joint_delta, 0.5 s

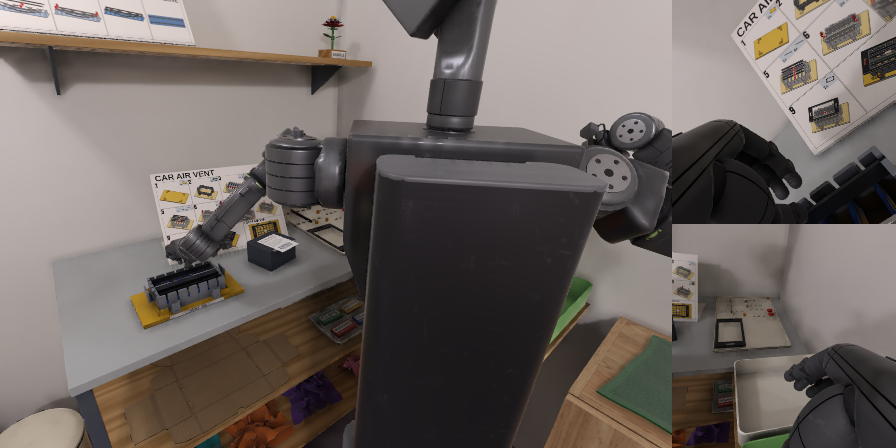R joints -40 68 66 140 106 -73 35, 325 -268 359, -11 51 -85, 98 18 -2, 81, tips 13 -10 103, 18 89 104, 3 90 105, -11 90 102, -24 88 86. L joints 87 11 135 108 2 -63 -123, 361 588 84, 24 29 -93, -60 -70 -38, 11, tips 12 -28 105, 20 -51 106, 5 -51 105, -8 -34 54, -18 -34 48. Torso joints 784. Base. Camera -432 115 578, 92 6 -40, 8 -100 4

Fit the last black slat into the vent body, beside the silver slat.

R499499499500499501499500t500500500i500500500r500500500l500500500 L586545450471209589588499t500500500i500500500m500500500r500500501l501501501 T501 B500500500
